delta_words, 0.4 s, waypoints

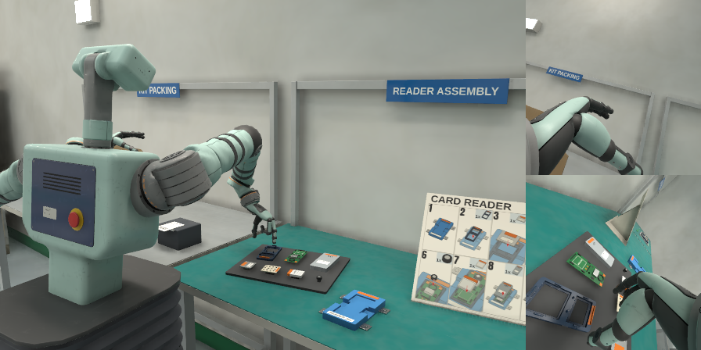R 1 486 1368, -3 100 -5, 76 -1 -65, 48, tips 13 -2 104, 13 81 106, 5 36 63. L -431 192 1521, 97 23 11, 0 44 -90, 81, tips 13 10 103, 18 -89 104, 3 -89 105. Base. Camera 566, 0 20 98, 100 1 0

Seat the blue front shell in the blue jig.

R right 12 down 7 away 36 tipaway 3 ccw 22 tipright 2 close 1t500500500i500500500m500500500 L right 0 tipaway 0 B500500500
